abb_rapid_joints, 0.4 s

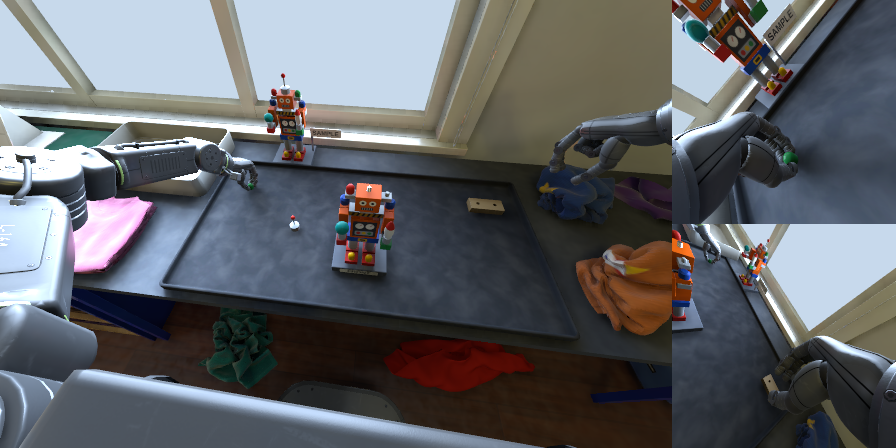R joints 121 77 -105 107 100 -64 1, 500 -324 281, 0 0 -100, 87 49 0, 20, tips 12 23 104, 20 55 105, 6 55 105, -8 34 55, -18 33 50. L joints 88 48 -119 64 105 -25 -2, 649 349 22, 0 0 -100, -97 25 0, 8, tips 13 -28 104, 20 -50 106, 5 -48 104, -8 -34 53, -17 -33 48. Torso joints 612. Base. Camera 128 11 555, 61 9 -79, 14 -99 0
T_ROB_R: MoveAbsJ [120.5,76.7,-105.5,107.1,99.9,-64.4,1.2], vmax, fine, tool0;
T_ROB_R: g_MoveTo 19.9;
T_ROB_R: Set_thumb [12.3,22.7,104.4];
T_ROB_R: Set_index [19.8,55.1,105.3];
T_ROB_R: Set_middle [5.7,55.4,104.9];
T_ROB_R: Set_ring [-8.4,34.1,55.3];
T_ROB_R: Set_little [-17.7,33.1,49.9];
T_ROB_L: MoveAbsJ [87.9,47.6,-118.8,64.0,104.5,-25.0,-2.2], vmax, fine, tool0;
T_ROB_L: g_MoveTo 8.4;
T_ROB_L: Set_thumb [12.7,-27.9,103.7];
T_ROB_L: Set_index [20.4,-49.6,105.5];
T_ROB_L: Set_middle [5.5,-48.1,104.4];
T_ROB_L: Set_ring [-8.2,-33.6,52.9];
T_ROB_L: Set_little [-17.4,-32.9,47.8];
Set_torso [611.6];
Set_base [0.0,0.0,0.0];

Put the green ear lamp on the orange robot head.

T_ROB_R: MoveAbsJ [120.6,76.7,-105.4,107.2,99.9,-64.5,1.2], vmax, fine, tool0;
T_ROB_R: g_MoveTo 20.1;
T_ROB_R: Set_thumb [12.3,22.2,104.4];
T_ROB_R: Set_index [19.8,55.0,105.3];
T_ROB_R: Set_little [-17.4,33.1,50.1];
T_ROB_L: MoveAbsJ [103.7,52.0,-122.8,88.9,79.9,-34.1,31.0], vmax, fine, tool0;
T_ROB_L: g_MoveTo 0.0;
T_ROB_L: Set_thumb [13.9,-38.7,99.7];
T_ROB_L: Set_index [18.1,-41.1,102.7];
T_ROB_L: Set_middle [5.3,-43.2,102.7];
T_ROB_L: Set_ring [-8.2,-33.6,50.1];
T_ROB_L: Set_little [-17.4,-32.9,45.8];
Set_base [-0.1,0.0,0.0];
